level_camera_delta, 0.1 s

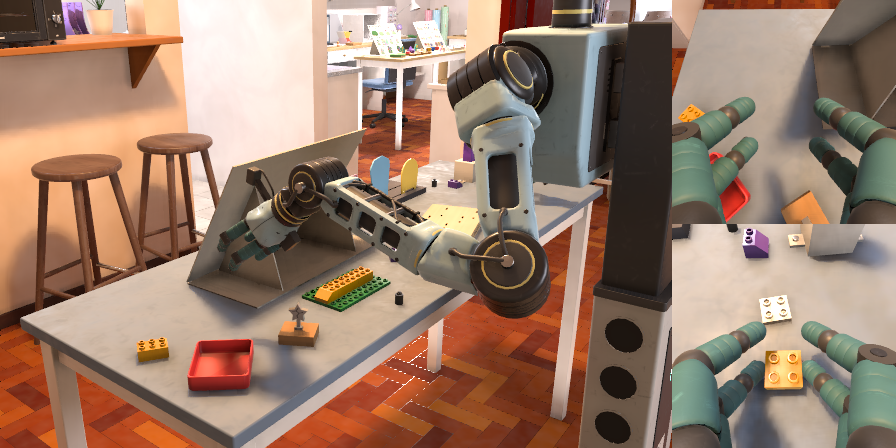R 494 518 1825, -54 63 55, 71 -1 70, 26, tips 19 -21 131, 19 21 131, -19 22 132, -19 -23 132. L -157 405 1033, -60 66 46, 62 1 78, 44, tips 19 30 131, 19 -30 131, -19 -30 131, -19 30 132. Base. Camera 1353, 0 33 94, 100 1 0

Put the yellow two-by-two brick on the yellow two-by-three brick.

R500482500500500500499t500500499i500500500m500497498r500503499 L500500500500500500500t500500500i500500500m500500500r500500500 B500500500
